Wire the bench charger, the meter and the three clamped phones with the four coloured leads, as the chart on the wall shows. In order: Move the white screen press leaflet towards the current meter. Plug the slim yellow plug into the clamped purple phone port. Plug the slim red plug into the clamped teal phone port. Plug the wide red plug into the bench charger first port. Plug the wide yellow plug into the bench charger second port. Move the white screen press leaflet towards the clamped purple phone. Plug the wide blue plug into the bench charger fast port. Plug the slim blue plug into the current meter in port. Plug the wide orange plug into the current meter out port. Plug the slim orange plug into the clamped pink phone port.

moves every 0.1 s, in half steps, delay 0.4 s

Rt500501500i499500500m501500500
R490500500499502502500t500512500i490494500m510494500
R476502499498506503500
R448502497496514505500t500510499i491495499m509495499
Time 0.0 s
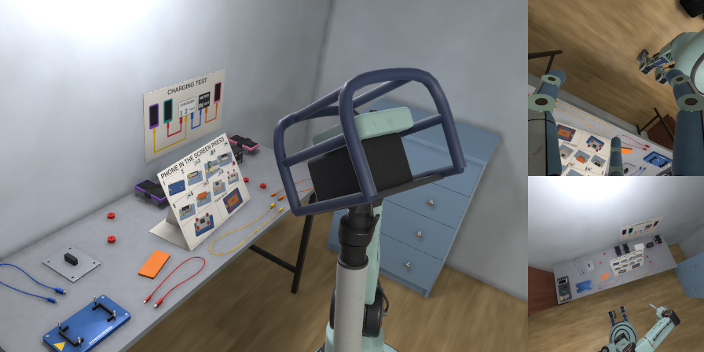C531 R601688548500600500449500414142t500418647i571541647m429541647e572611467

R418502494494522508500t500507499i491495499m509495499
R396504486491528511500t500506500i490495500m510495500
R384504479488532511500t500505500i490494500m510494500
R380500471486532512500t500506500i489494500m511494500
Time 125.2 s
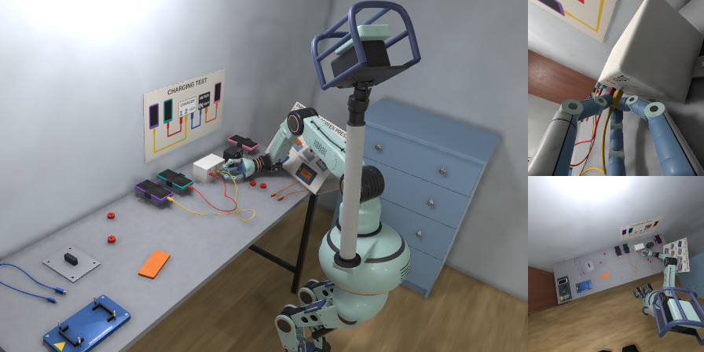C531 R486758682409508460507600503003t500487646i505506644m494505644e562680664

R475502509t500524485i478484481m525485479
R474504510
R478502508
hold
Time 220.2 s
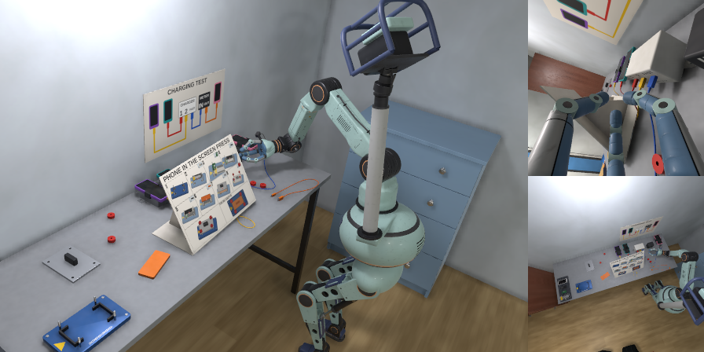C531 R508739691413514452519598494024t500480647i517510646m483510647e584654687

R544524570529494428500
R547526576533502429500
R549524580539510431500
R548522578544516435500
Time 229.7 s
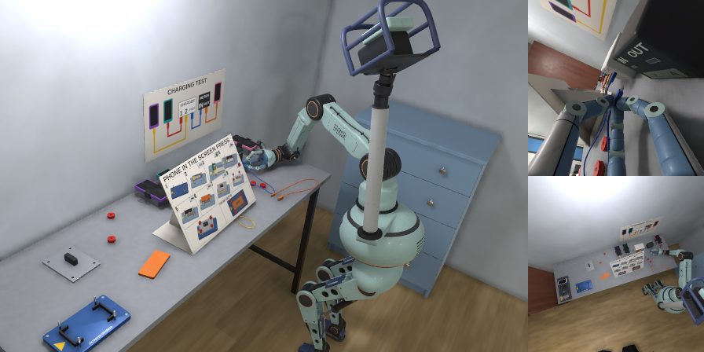C531 R510758707413508451508600501002t500490647i506507645m494506644e584678699

R500500500500502500500
hold
R499500502
R498498506498500499500
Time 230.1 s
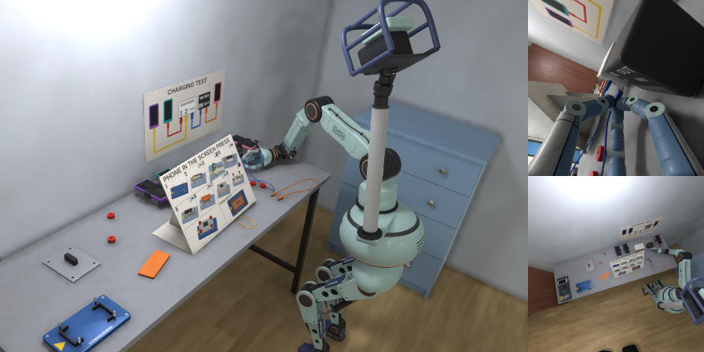C531 R508759709413508451509600501002t500490647i506507645m494506644e584679699

R495496509496500499500
R495498509
R495500506
R496502502
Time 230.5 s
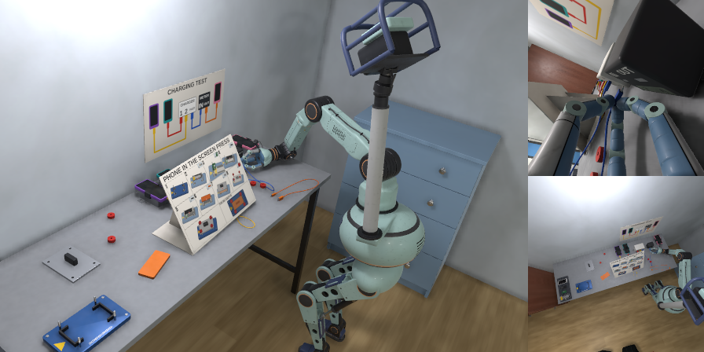C531 R508758709413508452509600500002t500490647i506507645m494506644e584679699

R496502499
R495502496
hold
R497500500
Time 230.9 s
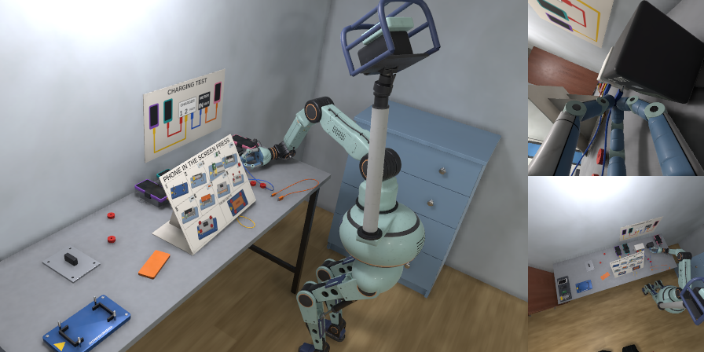C531 R506758710413508452509600499002t500490647i506507645m494506644e584680699

R496498505
R496500505
R496500505t500521487i480485483m520486484
R495500506t500523485i478483480m522484481
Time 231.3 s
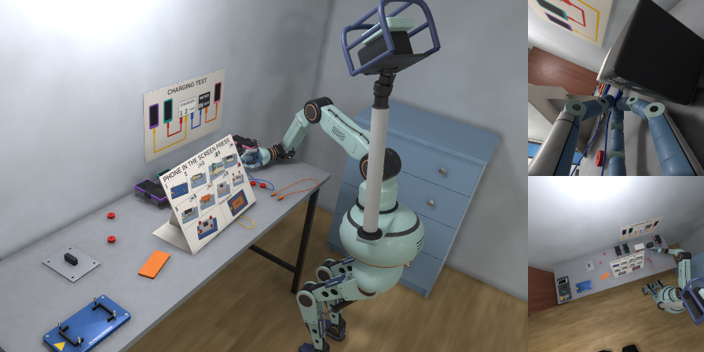C531 R506758710413508452509600499002t500490647i505507645m494506644e583680699

R495500506t500525484i475482478m525483479
Rm525483478
R493500505i476482478
hold
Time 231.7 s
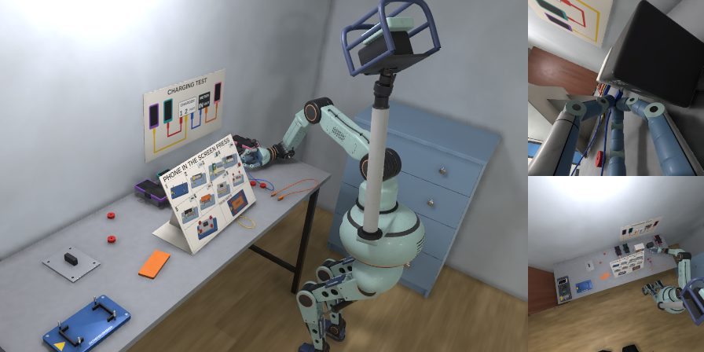C531 R505758710413507451509600499002t500490646i505507644m494506644e583681699

hold
R497500508500504500500
R500500510501506498500t500524484i477483479m524484479
R501500511501506498500
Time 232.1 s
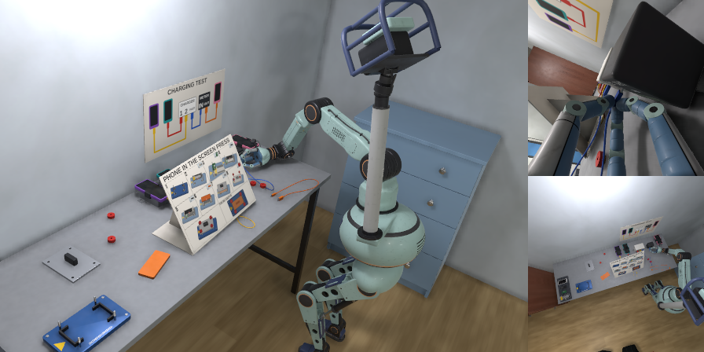C531 R505758711413507451509600499002t500490646i504507644m494506644e583681699

R502500514500506500500
R502500514500508500500t500524485i478483480m523484480
R502500514500508500500
hold
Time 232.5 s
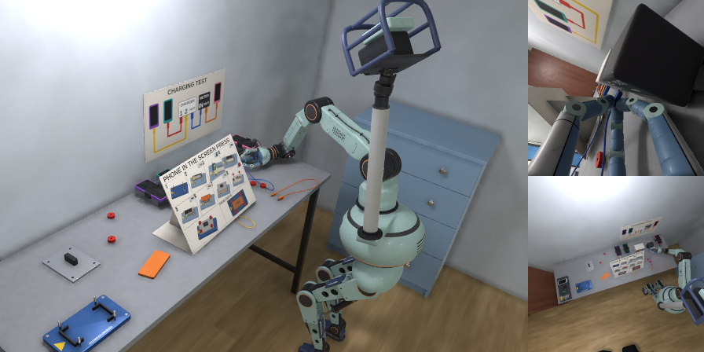C531 R506758711412508454510600499002t500490646i504506644m494506644e583680699

R498502512500504500500
R495502509t500524485i479484481m524485481
R492500507
R491500505
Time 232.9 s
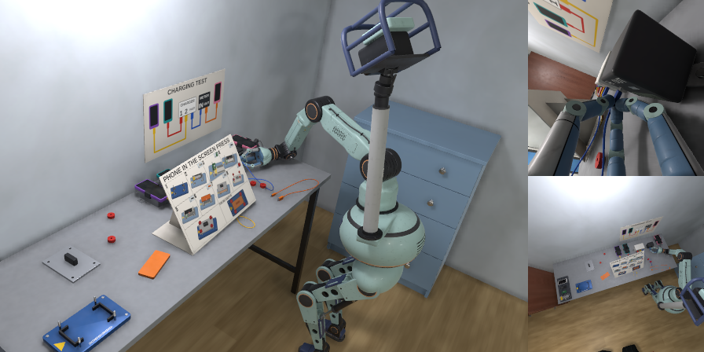C531 R507758712410508456509600498002t500489647i503506644m493505645e584679699

hold
hold
Rt500525484i479484480m525485479
R492500507i478483479m526484478
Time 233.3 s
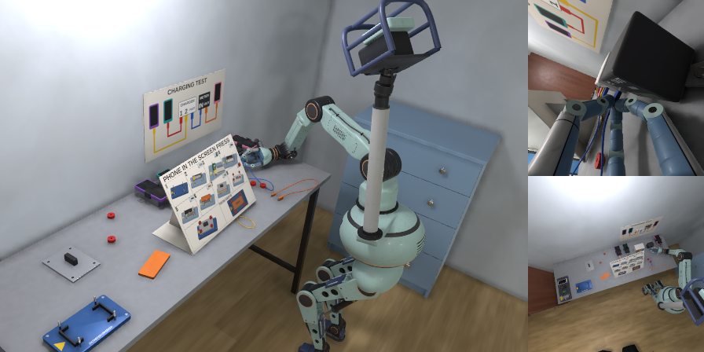C531 R507758712410508457509600498002t500489647i503506644m492505645e584679699

R491500508
R488500508
R486502512
R483502515
R482502516
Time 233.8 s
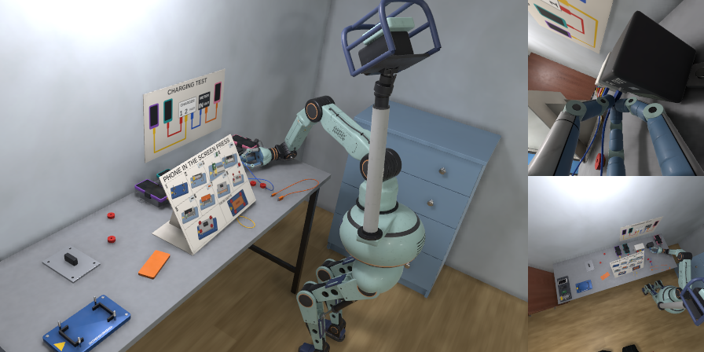C531 R506758712410508457509600498002t500489647i503506644m492505645e584679699

R483502515
hold
hold
R495500503i480484480m528485478
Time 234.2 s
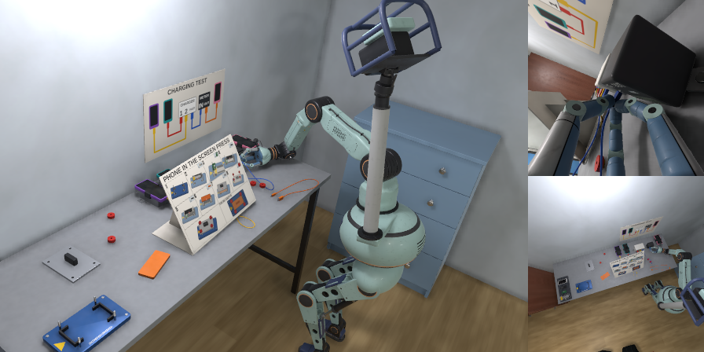C531 R505758713410508457509600498002t500489647i502506643m491505645e583680699

R504500498t500519488i486488487m521488485
R505500497t500506496i499496498m507496496
R506500499t500496500i509502503m496502502
R512498502t500495500i510502503m494503502
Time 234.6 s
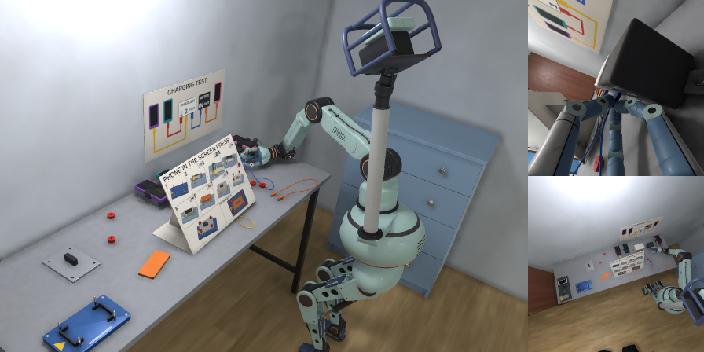C531 R505758713410508457509600499002t500489647i501506643m491505645e583680699

R516498502t500493500i511503502m492504502
R523496506t500493500i509503501m492504501
R529494508t500496500m495502500
R529488508
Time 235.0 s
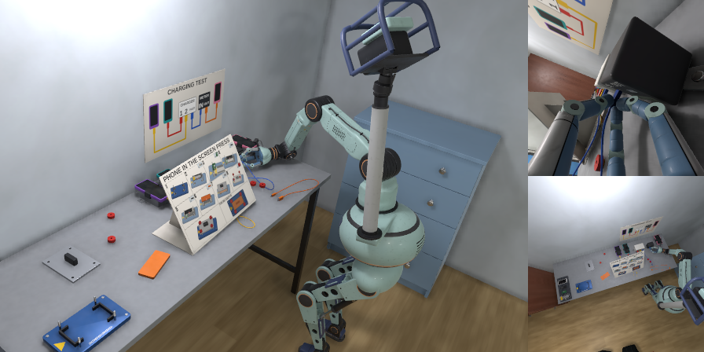C531 R507758713410508458509600498009t500486647i509507645m490507646e584678699

R525482504
R530468504
R537452501
R535438497
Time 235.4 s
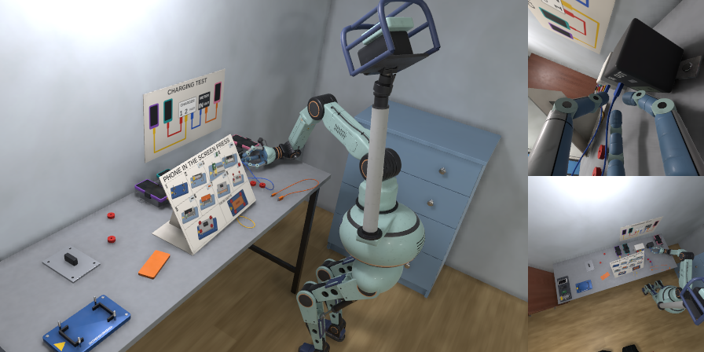C531 R513756714410508458509600498024t500480647i517510646m483510646e587676701

R526434493
R516448492
R509468495
R504484498
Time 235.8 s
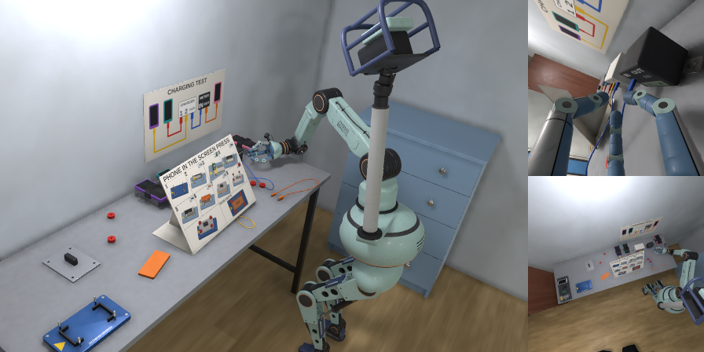C531 R520746714409508458509600498024t500480647i518510647m482510646e592666700

hold
hold
hold
R500498487508496496500
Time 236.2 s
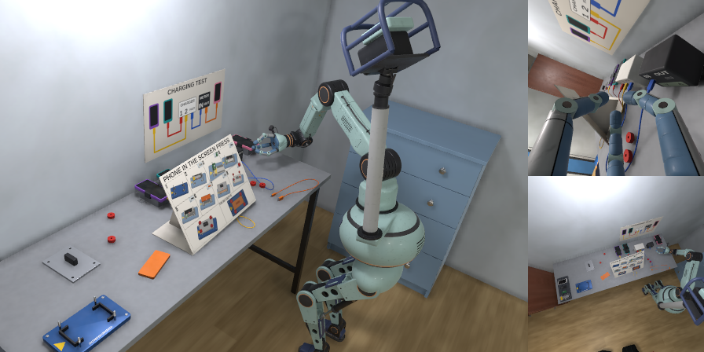C531 R523738713410508458510600498024t500480647i518510647m482510646e594659697

R501496470517490491500
R505492445535480485500
R511490425552472480500
R523490416560466479500
R536492416566462478500
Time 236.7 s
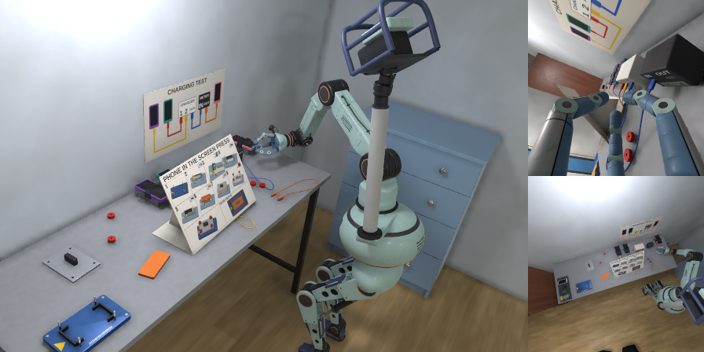C531 R523738711411512456512599503024t500480647i518510647m482510646e594655695

R543498420566458481500
R546506422565452483500
R548514426562448486500
R549518429558446488500
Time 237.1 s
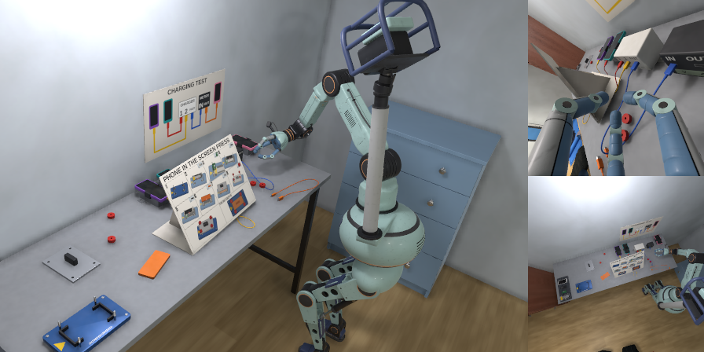C531 R527737695425542449520588543024t500480647i518510647m482510646e596637680

R545520431556442491500
R542522434552438493500
R540522437549436496500
R536520442547436499500
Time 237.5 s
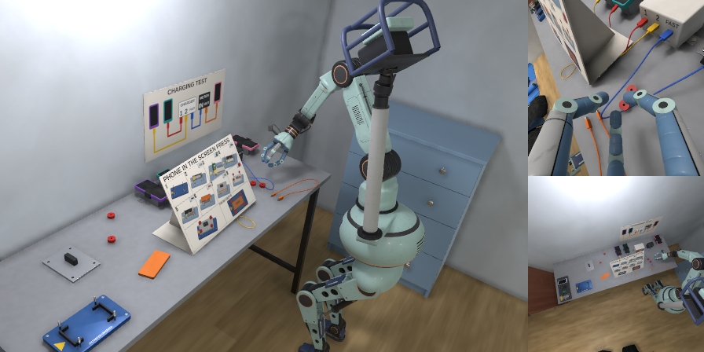C531 R538740678449573455505554584024t500480647i518510647m482510646e600623662

R531516445546434500500
R524518453543436504500
R516536467531452506500
R508552481516470505500
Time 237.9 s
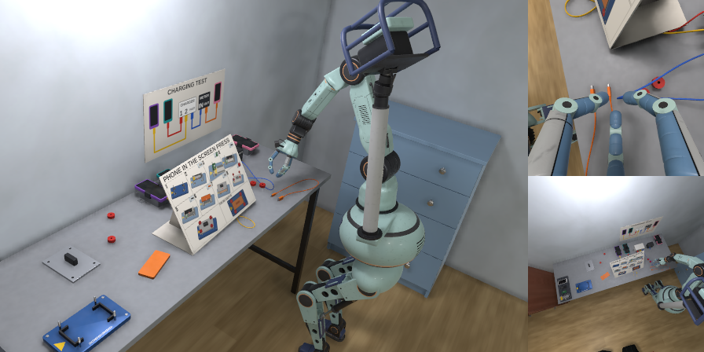C531 R547745664470590469464519591024t500480647i518510647m482510646e604617650

R503552492507486501500
R503536500
R504518501501500498500
hold
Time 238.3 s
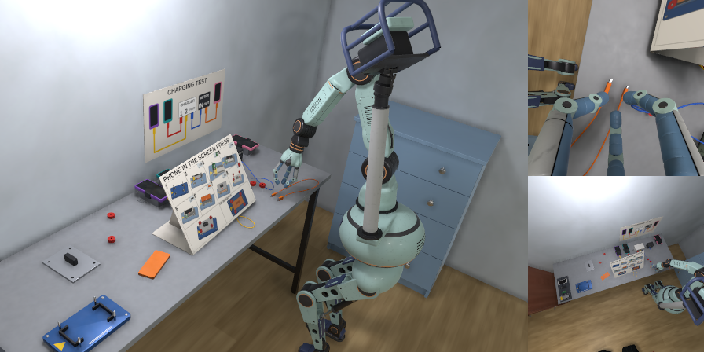C531 R552752656476596484430494571024t500480647i518510647m482510646e602616646

hold
hold
R500510500
R500518500500498500500
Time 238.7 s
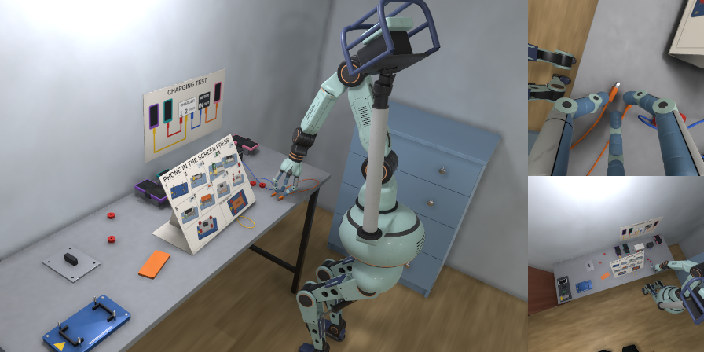C531 R552758656477596486427493568024t500480647i518510647m482510646e598619648

R500522500
R500520500
R501512498
hold
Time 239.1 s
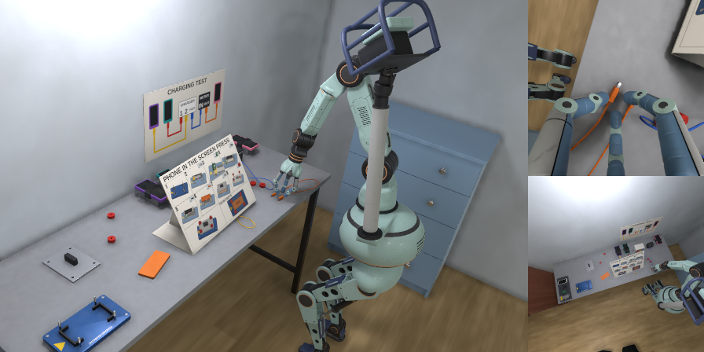C531 R553760656478596486427493568024t500480647i518510647m482510646e597620649

R500500500
hold
hold
hold
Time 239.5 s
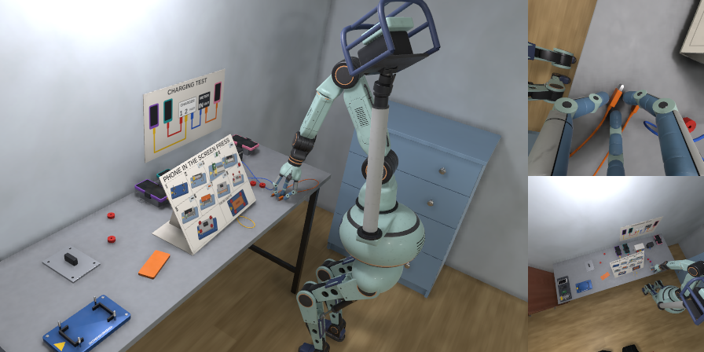C531 R553763656478596486426493567024t500480647i518510647m482510646e594621650

hold
R500504500
R500506500
R500508500
R500506500
R500500500
hold
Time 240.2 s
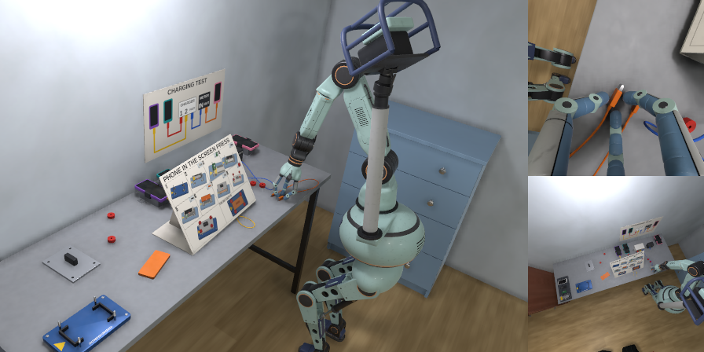C531 R553764656478596486426493567024t500480647i518510647m482510646e594622651

hold
hold
hold
Rm500500501
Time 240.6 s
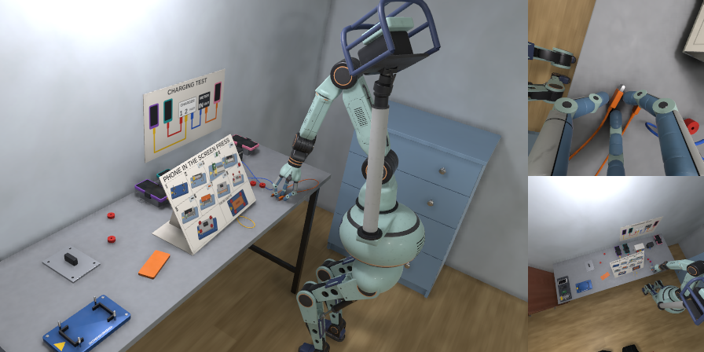C531 R553764656478596486426493567024t500480647i518510647m483510646e593622651

Rt500501500i499500500
Rt500505500i496498500m504498500
R498502499499500502500m504498500
Rt500505500i496498500m505498500
Rt500505500i496497500m504498500
Rt500505500i496497500m504498500
Rt500500499i500499500m504497500
R500502500t500503498i496497498m503497498
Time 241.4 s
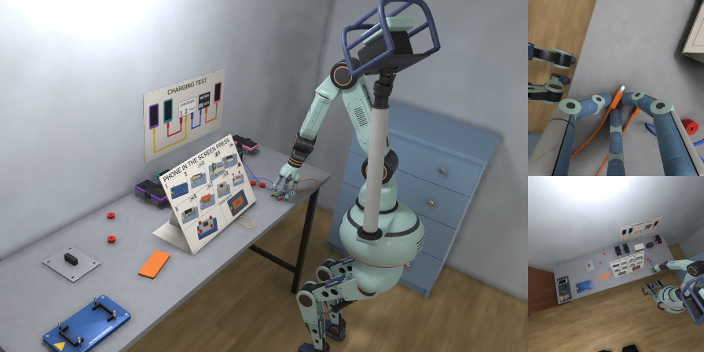C531 R552765656477596485426493567015t500485647i514508647m487508646e593622651

Rt500507496i492495495m506495495
Rt500510496i490494494m508495495
Rm508495495
Rt500506498i496497498m505496498
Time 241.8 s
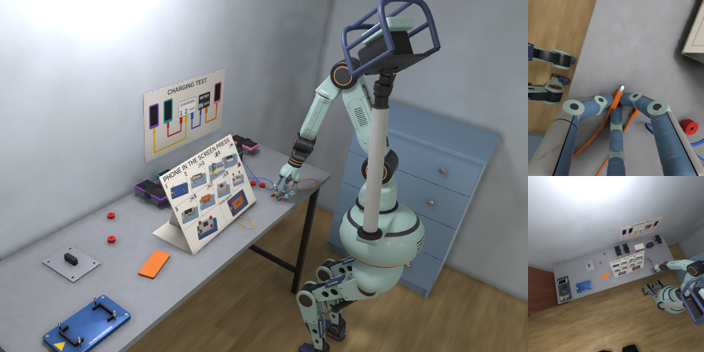C531 R553765656477596485426493567012t500486647i513508647m489507647e593622651

R500496500
R500494500
R500492500t500507497i497496498
R502488501
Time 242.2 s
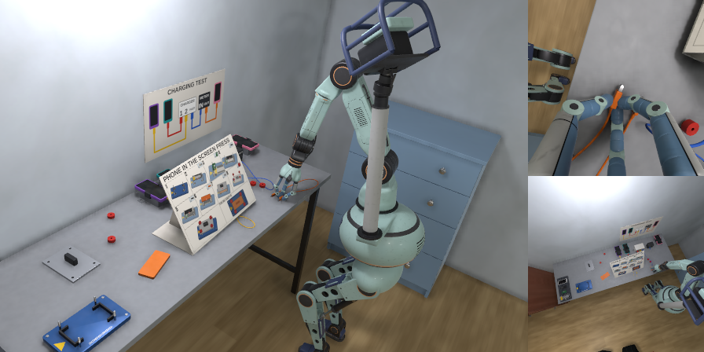C531 R553765655477596485426493567007t500487647i508507645m491507645e593623651

R502484501
R500484500
R500486500
R500492500
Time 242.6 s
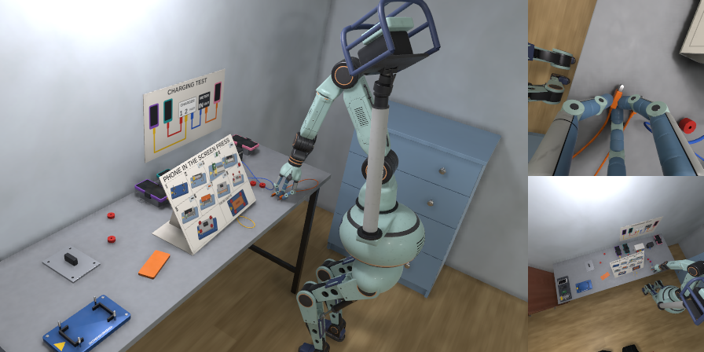C531 R553763656477596485426493567007t500487647i508507645m491507646e595621650

R500496500
hold
hold
R500498500
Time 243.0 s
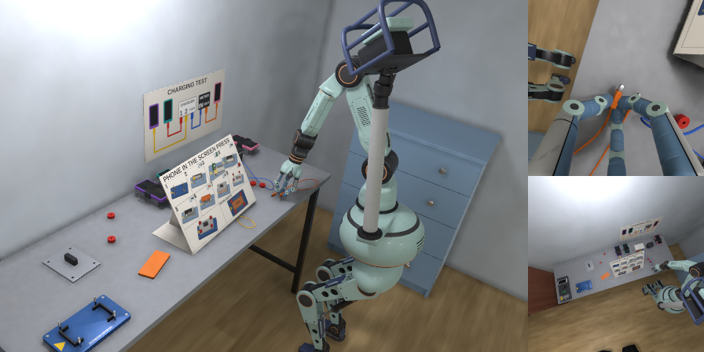C531 R553760656477596485427493567007t500487647i508507645m491507646e597620649

R498486499t500510495i493494495m509493494
R497470500497502500500t500515492i487490491m514489490
R500448513494512501500m515489490
R503434528490524500500
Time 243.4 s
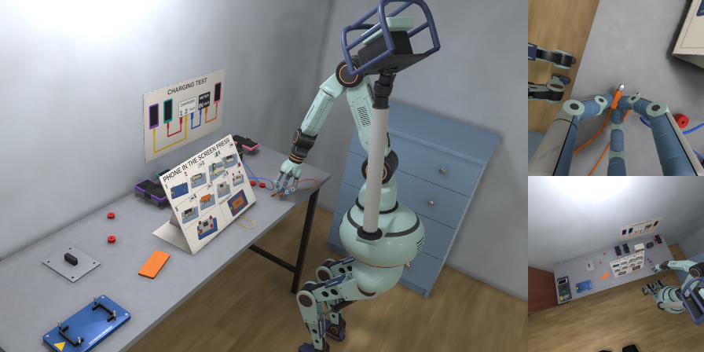C531 R553760656477596485426493567007t500487647i508507645m491507646e597619649

R503448554479546501500t500516492i488490492m515489490
R500470577469566504500t500517491i486489490m517488488
R495478593465572508500t500519489i484488487m519487485
R493476596466570514500t500520488i483487486m520486484
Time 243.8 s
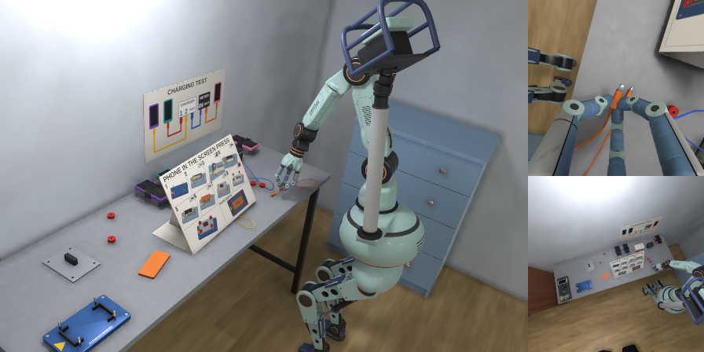C531 R552751657475596484431495572005t500487647i506506644m493507645e603616646

R488478593464566517500
R481486582458562518500i483487487m519486485
R469500568446556516500
R461510553436548516500
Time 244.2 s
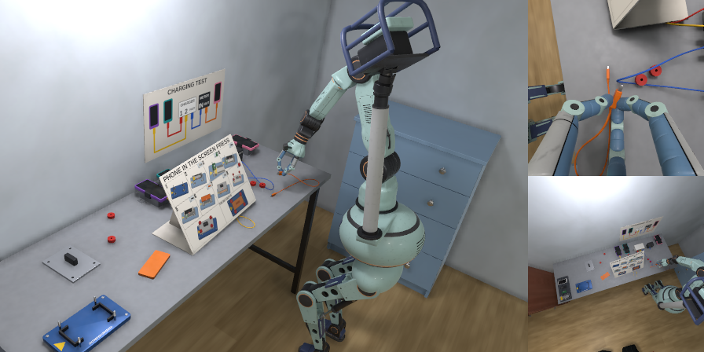C531 R552742677459588477478515596004t500488646i505506644m493507645e608616652

R456516546432542515500
R454520542428538517500
R452522541425532517500
R451524540424528519500
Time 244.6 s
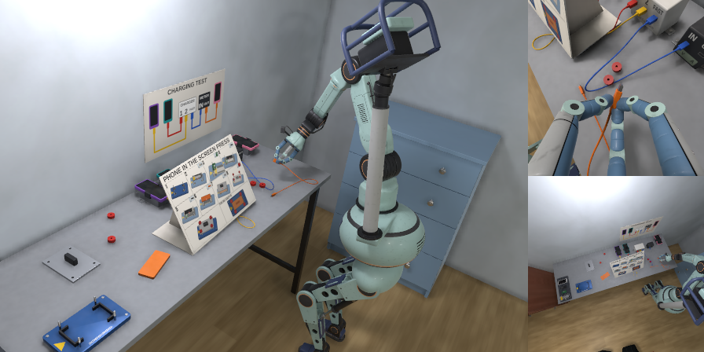C531 R545741692437570467514552584004t500488646i505506644m493507645e604624669

R452530541421522522500
R458536540427516521500
R461544536446510516500
R466548527471506510500
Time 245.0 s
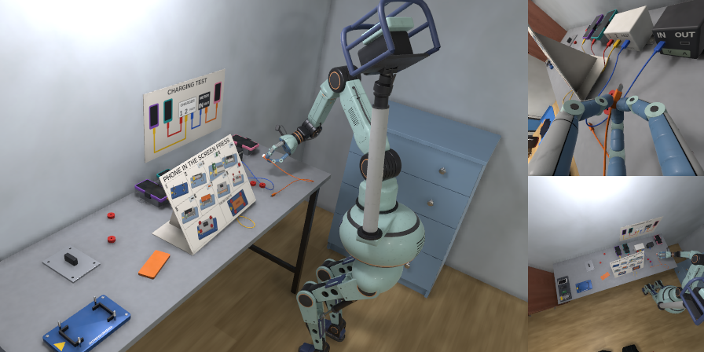C531 R534745701420539454522590538004t500488646i505506644m493507645e598645689

R475544516488502506500
R481532508
R489518504t500517491i486489490m517487488
Rt500514493i490491493m513490491
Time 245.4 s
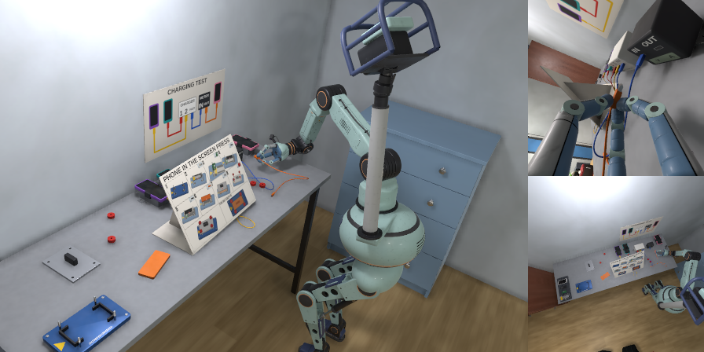C531 R525753710413509451512599497004t500488646i505506644m493507645e593670702

hold
R500500497500502500500
Ri489491492
hold
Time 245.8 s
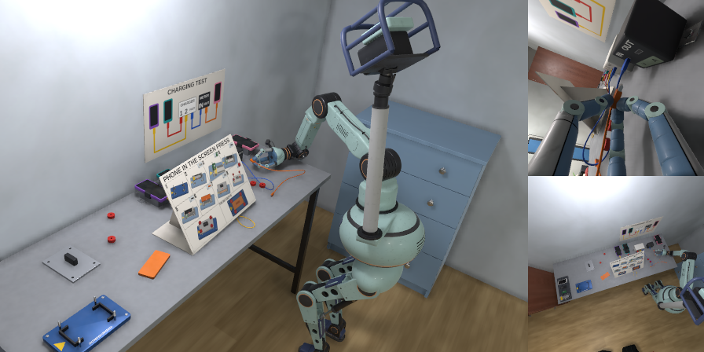C531 R523757711413507451511599496004t500488647i505506644m493507645e591676703

hold
hold
hold
hold
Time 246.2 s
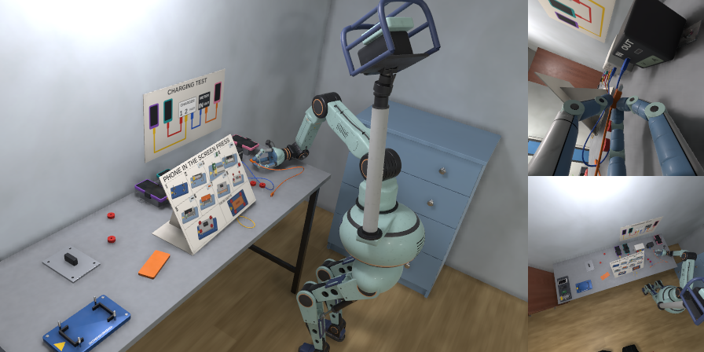C531 R523757711413507452511599496004t500488647i505506644m493507645e591675703

hold
hold
hold
hold
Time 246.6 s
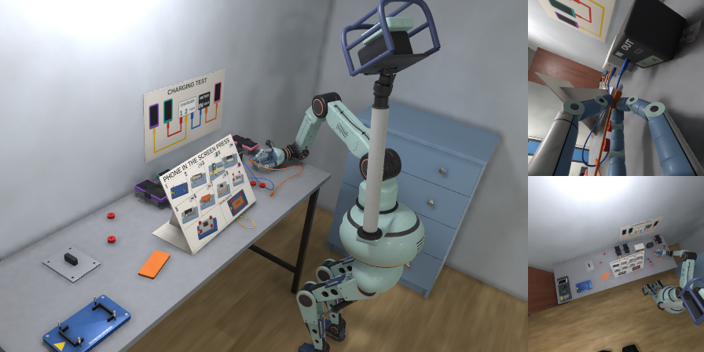C531 R523757711413507452511599496004t500488647i505506644m493507645e591675703

hold
hold
hold
hold
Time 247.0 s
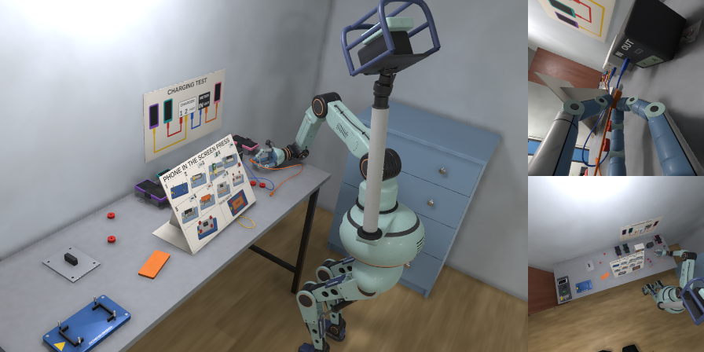C531 R523757711413507452511599496004t500488647i505506644m493507645e591675703

hold
hold
hold
hold
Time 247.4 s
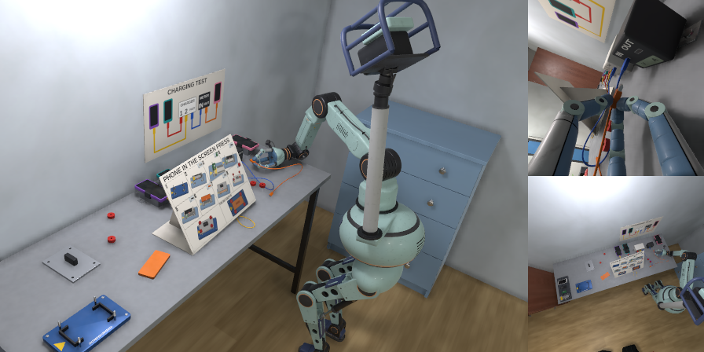C531 R523757711413507452511599496004t500488647i505506644m493507645e591675703

hold
hold
hold
hold
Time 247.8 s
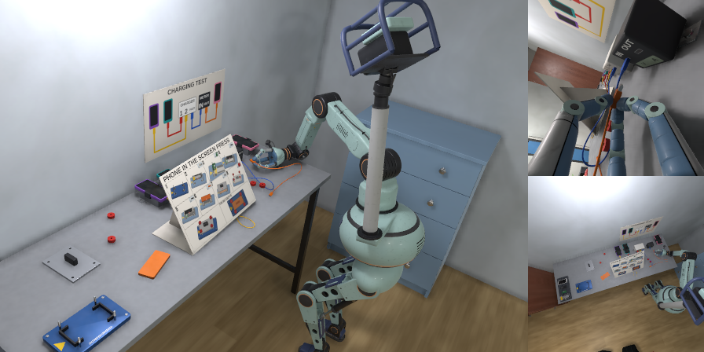C531 R523757711413507452511599496004t500488647i505506644m493507645e591675703

hold
hold
hold
hold
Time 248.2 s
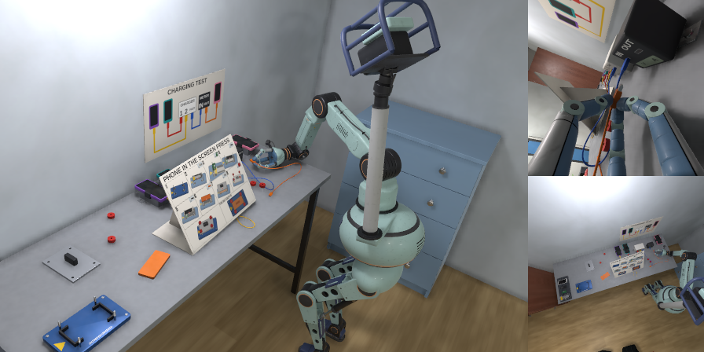C531 R523757711413507452511599496004t500488647i505506644m493507645e591675703

hold
R492502507t500517491i487489490m516488488
R482504514t500519490i485488489m518487487
R471506520498500499500i485488488m518487486
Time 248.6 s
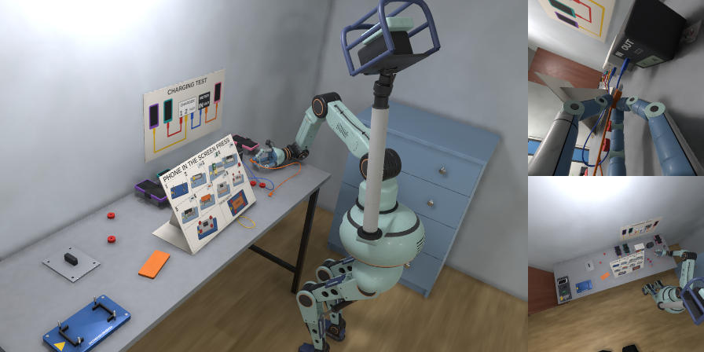C531 R523757711413507452511599496004t500488647i505506644m493507645e591675703

R465506525
R469504524498500499500t500519489
R478502515t500520488i483487486m519486484
Rt500519489i484488488m518486486
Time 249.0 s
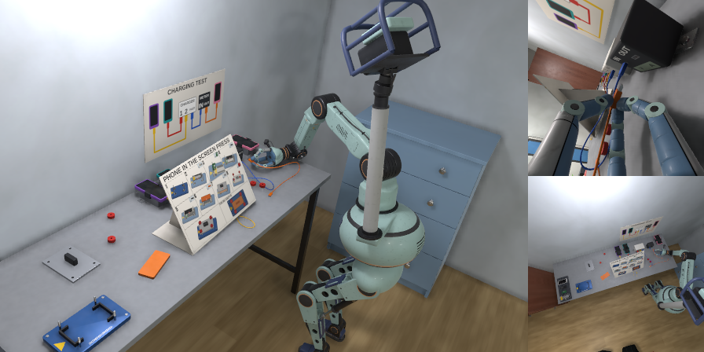C531 R520758713413507451511599495004t500488647i505506644m493507645e591677703

R497500500
hold
hold
hold
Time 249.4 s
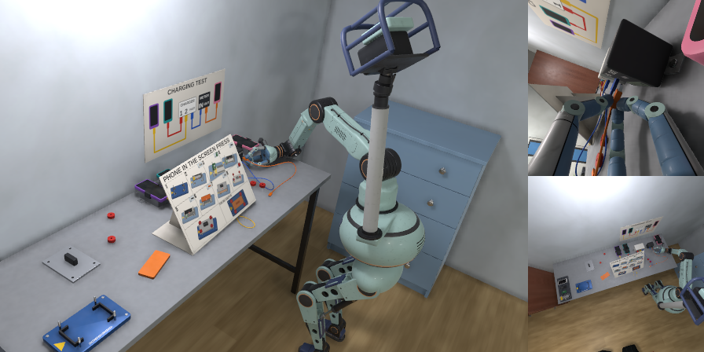C531 R514758717413508451512599494004t500488647i505506644m493507645e589681703

hold
hold
hold
hold
